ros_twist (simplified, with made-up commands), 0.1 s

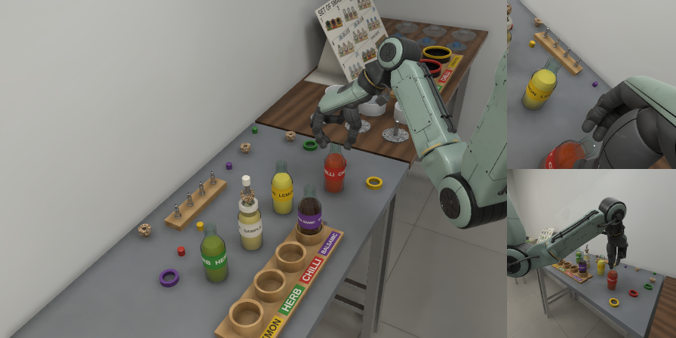R 511 -153 150, 0 0 -100, 94 33 0, 37, tips 19 27 149, 31 84 150, 8 82 150, -14 48 79. Base. Camera -27 702 810, 56 -58 -59, -75 -66 -6

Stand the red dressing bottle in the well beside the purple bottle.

twist: {linear: {x: 0.000, y: 0.006, z: -0.023}, angular: {x: 0.00, y: 0.00, z: 0.00}}
gripper: {position: 0.028}
thumb: {thumb_x: 0.001, thumb_y: 0.009, thumb_z: 0.000}
index: {index_x: -0.002, index_y: -0.015, index_z: 0.000}
middle: {middle_x: 0.000, middle_y: -0.018, middle_z: 0.000}
ring: {ring_x: 0.000, ring_y: 0.000, ring_z: 0.000}
cmd_vel: {linear: {x: 0.000, y: 0.000}, angular: {z: 0.00}}
